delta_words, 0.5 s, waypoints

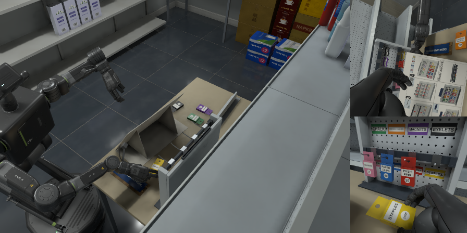R -116 1213 790, 50 77 39, 81 -26 -53, 45, tips 15 17 124, 23 77 125, 6 77 125, -10 43 56, -22 41 51. L -282 939 1078, 43 89 18, -26 -7 96, 64, tips 15 -7 124, 24 -86 125, 7 -86 126, -10 -40 66, -21 -39 60. Base. Camera 1279, 0 71 70, 100 0 0

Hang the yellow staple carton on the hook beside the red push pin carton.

R left 13 up 4 near 3 tipnear 4 ccw 10 tipright 15 close 15t500511498i499494499m500494499r500500500l501499501 L right 0 tipaway 0 open 1t500500500i500500500m500500500r500500500l501500499 B500500500
